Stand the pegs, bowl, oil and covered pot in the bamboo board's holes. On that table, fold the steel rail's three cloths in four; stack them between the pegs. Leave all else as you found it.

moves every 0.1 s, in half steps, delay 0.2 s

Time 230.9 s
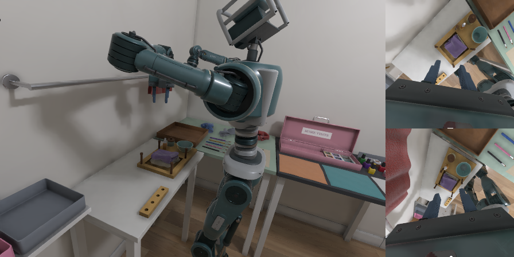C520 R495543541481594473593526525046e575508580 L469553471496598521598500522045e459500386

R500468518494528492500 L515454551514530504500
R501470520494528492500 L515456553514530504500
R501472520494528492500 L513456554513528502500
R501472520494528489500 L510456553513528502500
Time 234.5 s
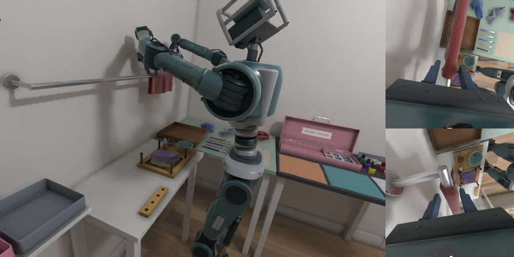C520 R466531568487594468593500463046e544499570 L449531525516590541593500463045e469502437

hold
R500500500501500502497 L500500500500502500497
L500500500
R500500500500500500497
L500500500500500500497
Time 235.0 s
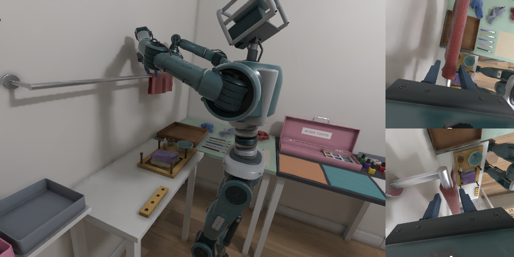C520 R466531568487594468593500463043e544500571 L449531525517590540593500462044e468502437

R500500500500500500497 L500500500
L500500500500498500497
R500500500500500500497
L500500500500500500497
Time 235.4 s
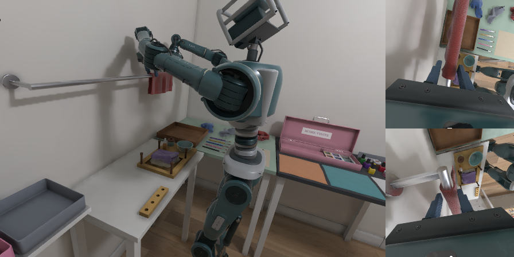C520 R466531568487594468593500463037e544500571 L449531525517590540592500462039e469502437

R500500500500500500497
L500500500500500500497
R500500500500500500497
L500500500500500500497
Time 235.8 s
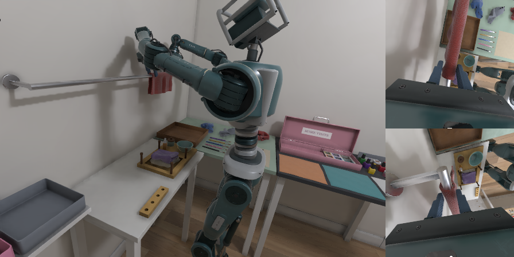C520 R466531568487594468593500463031e544500571 L449531525517590540593500462033e468502437

R498500501500500500497
R498500501 L498500501500500500497
R498500501500500500497
L498500501500500500497
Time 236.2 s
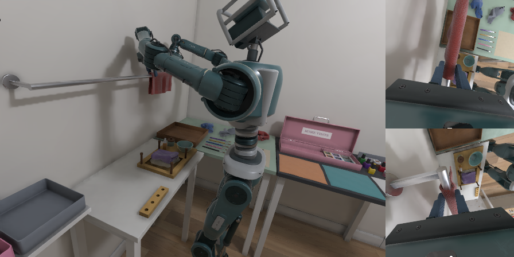C520 R466531568487594468593500463026e544500571 L449531525517590540593500462027e468502437

R498500501500500500497
hold
hold
hold
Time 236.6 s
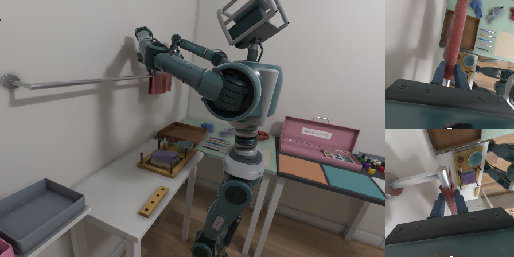C520 R466531568487594468593500463024e544500571 L449531525517590540593500462024e469502437

R498496501 L498498501
R498494501 L498494501
R498492501 L498492501
R498490501 L498492501
R497492499 L497494499503500501497
R497494499 L497496499
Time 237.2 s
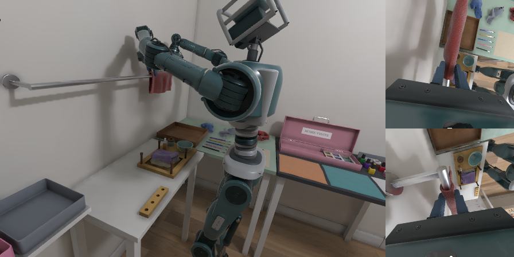C520 R466530568487594468593500463024e544499571 L449530525517590540593500462023e469501437

R498498501500500500497 L496498500500500500500
R498498501 L496498502498500501497
R498498501500500500497 L498498501
R498498501 L498498501500500500497
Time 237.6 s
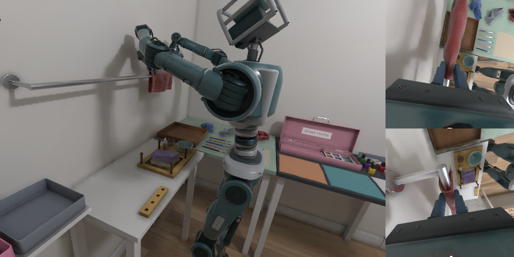C520 R466528568487594468593500463021e543499570 L449528525517590541593500462021e469501437

R498498501500502500497
R498498501 L498498501500500500497
R498500501500500500497
R498498501 L496498502500500500497
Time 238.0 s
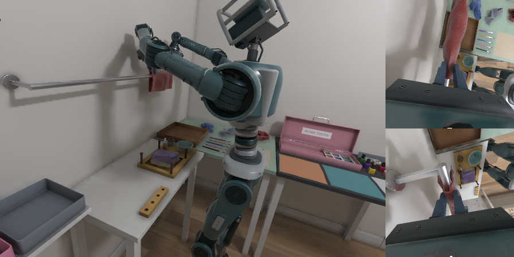C520 R466527568487594468593500462017e543498570 L449528525517590541593500462017e469500437

R498498501500500500497 L496498502
R498498501 L498498501500500500497
R498498501 L500498500
R500496500 L500498500500500500497
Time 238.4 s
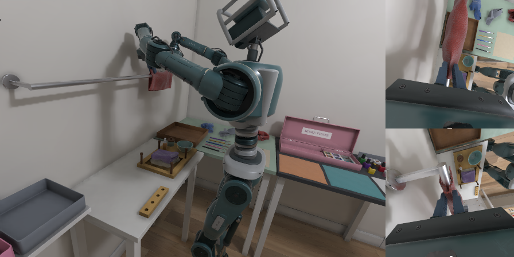C520 R466527568487594468593500462014e543498570 L449527525517590541593500462012e470500438

R500496500 L500496500
R500496500 L500498500500500500497
R500496500 L500496500
R500494500 L502498499
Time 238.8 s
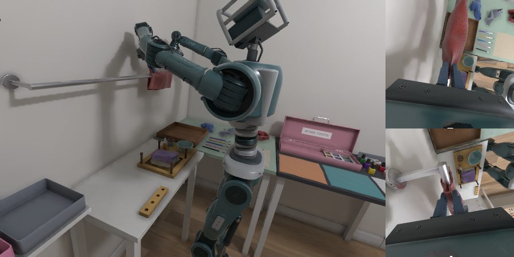C520 R466526568487594468593500462014e543498570 L448526525517590541593500462007e470500438

R500494500 L503498501
R500494500 L503496501
R500492500 L503492501500500500507
R500488500 L500488500
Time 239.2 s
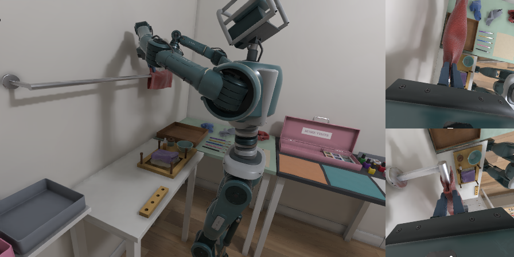C520 R466525568487594468593500462014e543497569 L448525525517590541593500462006e470499438

R500484500 L500484500
R500482500 L500482500
R500488500 L500486500
L500494500
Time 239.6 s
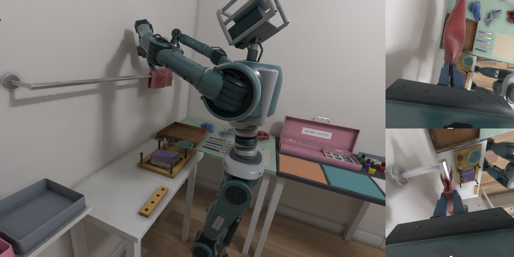C520 R466522568487594468593500462014e542496569 L449523525517590541593500462006e471498439

R500500500
Re504492498
hold
hold
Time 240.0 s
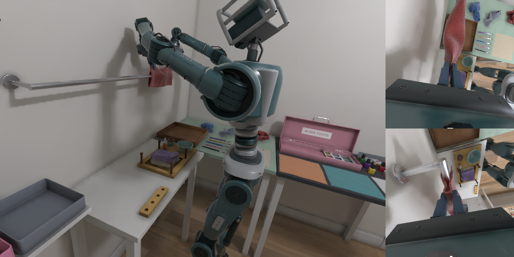C520 R466521568487594468593500462014e542496568 L449521525516590541593500462006e472497440

hold
hold
hold
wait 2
R502490499501500502496 L502490499499500503505
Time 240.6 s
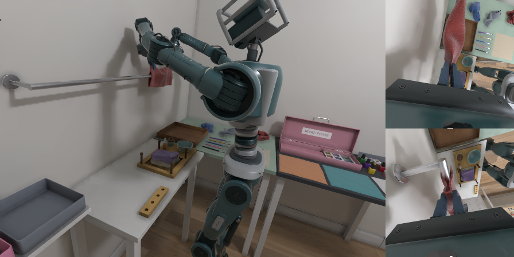C520 R466521568487594468593500462014e542495568 L449521525517590541593500462006e472497440

R504476500503500505505 L504476498501500506500
R510462497505500509505 L509462495503500510500
R513456495504500512500 L514454493504500512500
R516454492505500513500 L518454491504500512500
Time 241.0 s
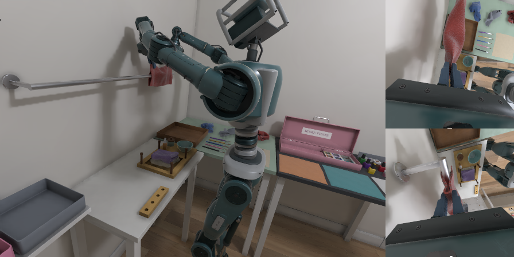C520 R466519568485594469593502462013e543494568 L449519525515590541593502462006e472496439

R520458491505500513500 L519458490505500513500
R526464489506500511500 L524464485504500512500
R531468486505500509500 L529466482506500511500
R539470479503498510500 L538468478505500509500
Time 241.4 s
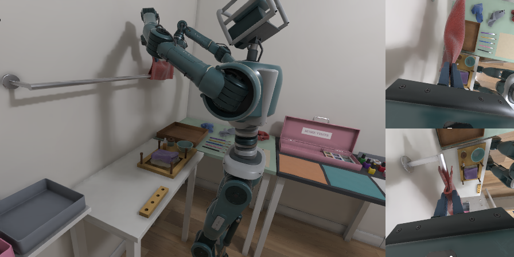C520 R469510566477593473592512463012e549491570 L452510523507590544592511463006e472490434

R545470474503498510500 L544470472505500509500
R551474468503500510500 L549474465503502510500e494474449
R549478465505500509500 L547478461503502510500
R543484466505500509500 L541482462503500510500
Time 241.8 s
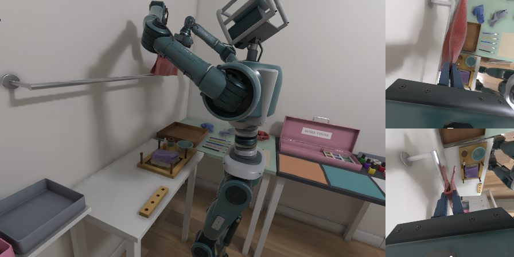C520 R477503562470592475591520464012e558491573 L460503519500588547591519463006e469486426

R536492465502500508500 L535490463505500509500
R528506463501500506500 L528506463503500505500
R521522457 L521522457502500504500
R513540452501500502500e526512507 L512540451
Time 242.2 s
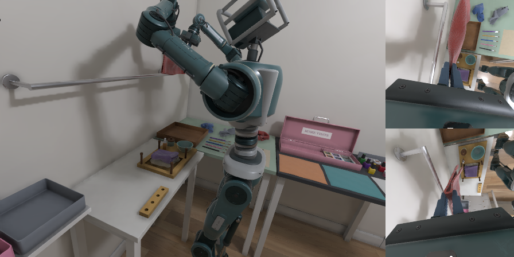C520 R486500555464591478589527464012e568492575 L469500511494587549589527464006e468482415

R508556446501500502500 L507554444501500502500
R503564442501500502500 L500566441499500503500
R497570443501500502500 L496570441499500503500
R490568447 L490568447501500502500
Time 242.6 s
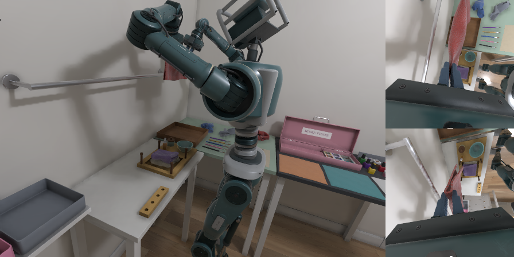C520 R490507545461590479589530464012e573495576 L472507501492586551589529464006e464485404

R485564449 L483564450501500502500
R482562453 L479562452
R480562454 L479562452
R480562454e477500499 L478562455
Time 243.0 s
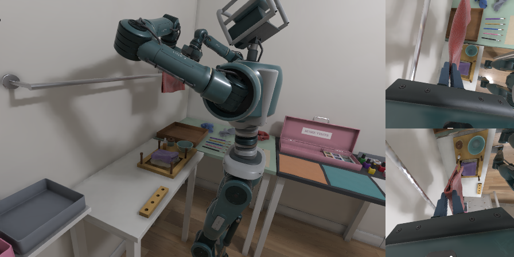C520 R488521533461590480588530464012e572498578 L470521489491585551588531464006e461494390

R480562454e473496496 L477562453
R477564453 L476564454
R475566452 L473566453e510534445
R471566454 L471566454498500501500
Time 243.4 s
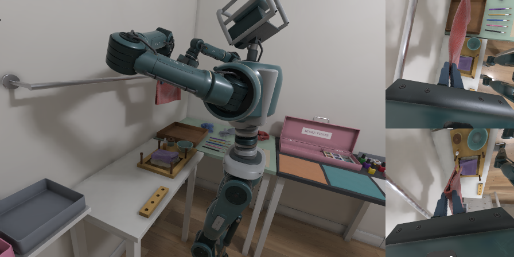C520 R484535523461590480588531464012e566499577 L466535479491586551588530464006e460502379

R469566455499500503500 L469568455
R468570456 L467570454
R467568459 L463568456
R471556466 L468556465
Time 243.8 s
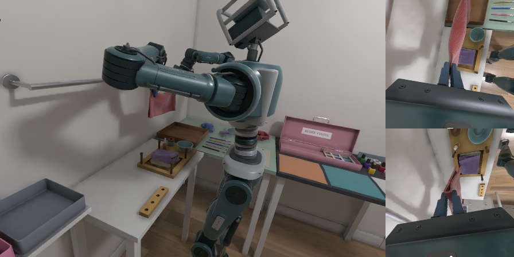C520 R478549513461590479588531465012e555500575 L460549470491586550588530464006e462510367

R477540474500500500500 L476542476
R489522488 L489522488
L495508496
hold
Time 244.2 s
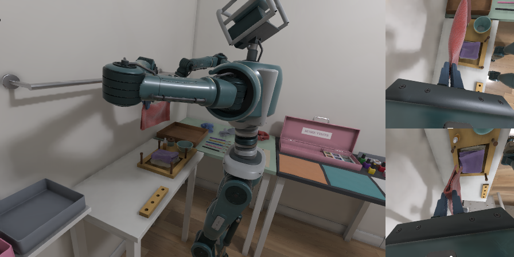C520 R472561506460589479588531465012e545503572 L454561462491586550588530464006e465517360

hold
hold
hold
hold
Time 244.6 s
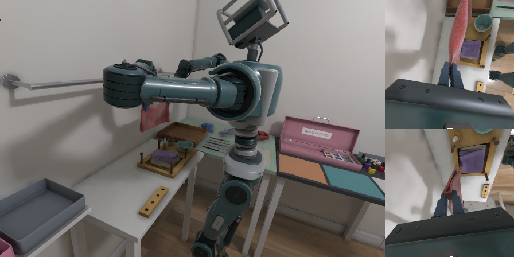C520 R471562505460589479588531465012e544503572 L453562461491586550588530464006e465518359

R500500500
hold
hold
hold
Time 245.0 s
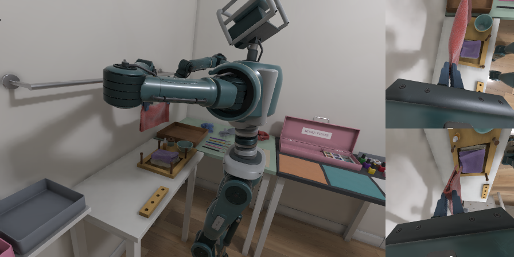C520 R471562505460589479588531465012e544503572 L453562461491586550588530464006e465518359

hold
hold
hold
hold
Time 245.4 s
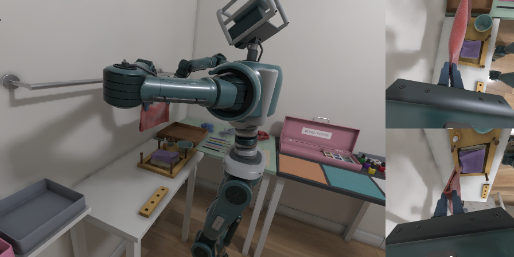C520 R471562505460589479588531465012e544503572 L453562461491586550588530464006e465518359

hold
hold
B500502500
B500507500
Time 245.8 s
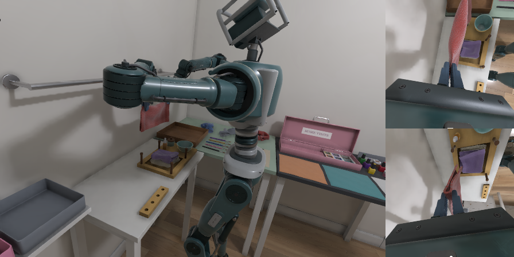C520 R471562505460589479588531465012e544503572 L453562462491586550588530464006e465518359

B500512500
B500517501
B499522501
B499526501
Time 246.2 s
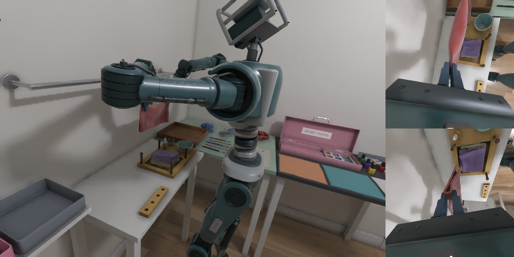C520 R471562503460589479588531465012e543503569 L453562459491586550588530464006e464518357

B499530501
B500533501
B500535501
B499536501
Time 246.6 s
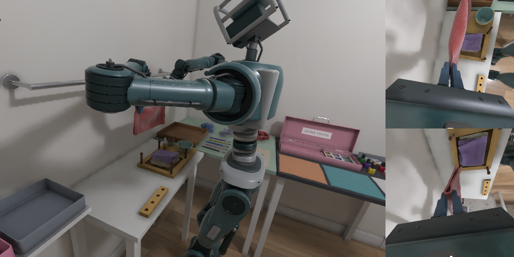C520 R467562493460589479588531465012e539503560 L449562449491586550588530464006e461518347

B499538501
B499538501
B499538502
L500500500 B499536502
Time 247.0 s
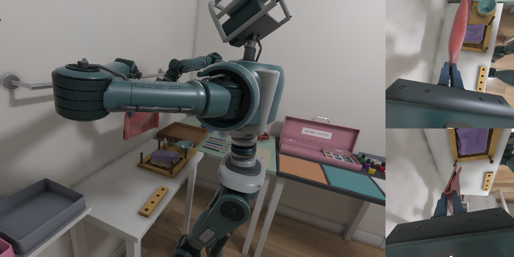C520 R461562479460589479588531465012e533503545 L443562435491586550588530464006e456518332

B499535501
B500532501
B500529501
B500525501
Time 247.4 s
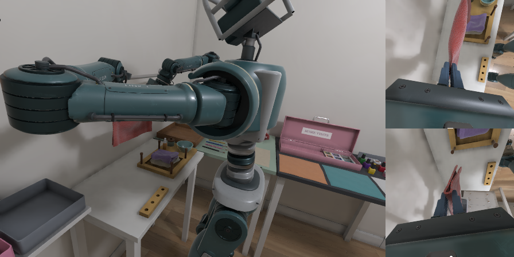C520 R455562463460589479589531466012e527503531 L438562419491586550589530465006e451518317

B499521500
B499516500
B500511501
B500506501
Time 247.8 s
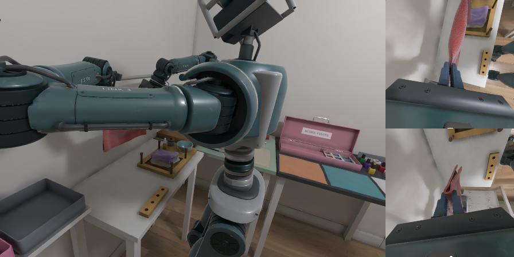C520 R451562453461589479589531466012e523503520 L434562409491586550589530465006e447518307

hold
hold
hold
hold
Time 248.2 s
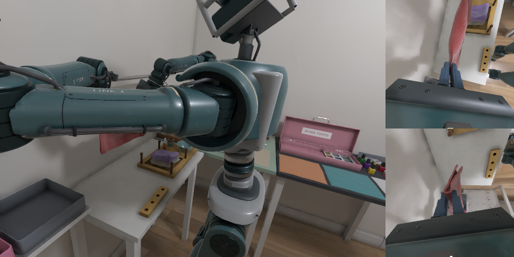C520 R450562450461589479589531466012e522503517 L433562406491586550589530465006e446518303

hold
hold
hold
hold
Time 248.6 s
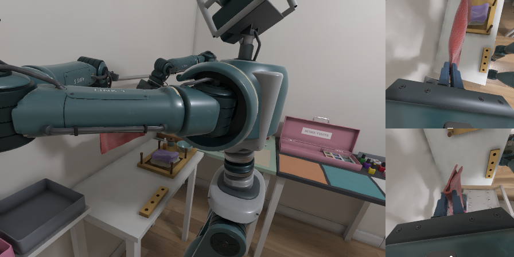C520 R450562450461589479589531466012e522503517 L433562406491586550589530465006e446518304

R500506500e500506500 L500506500e500506500
R500520500e500520500 L500520500e500520500
R500534500e500534500 L500534500e500534500
R500538500e500538500 L500538500e500538500
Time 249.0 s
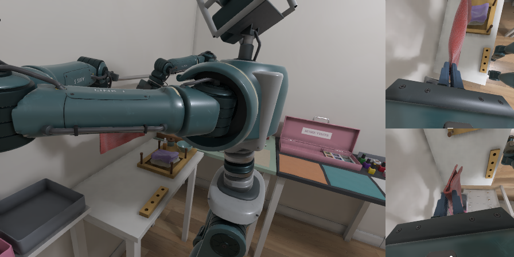C520 R450562450460589479589531466012e522503517 L433562406491586550589530465006e446518304

R500526500e500528500 L500528500e500528500
R500510500 Le501512497
hold
R500500500
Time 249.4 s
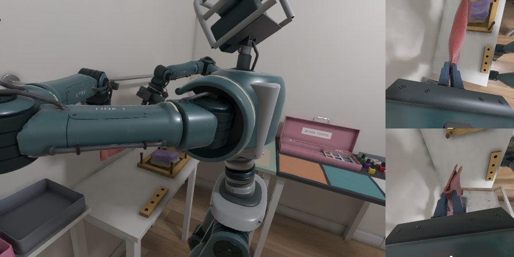C520 R450569450461589479589531466012e522510517 L433569406491586550589530465006e446525304

hold
hold
hold
hold
